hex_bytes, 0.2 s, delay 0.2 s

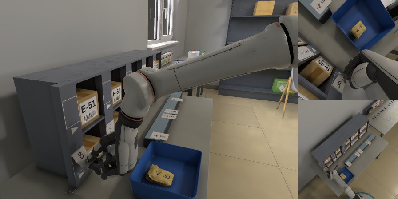R -162 374 447, -85 51 12, 49 86 -11, 0, tips 22 55 176, 33 74 178, 9 75 178, -14 57 91, -30 55 83. Base. Camera 485, 0 36 93, 100 -1 0

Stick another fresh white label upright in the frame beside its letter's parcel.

8127FE8798838057EEFFF800800800800800800800800800800800800800800800800800800
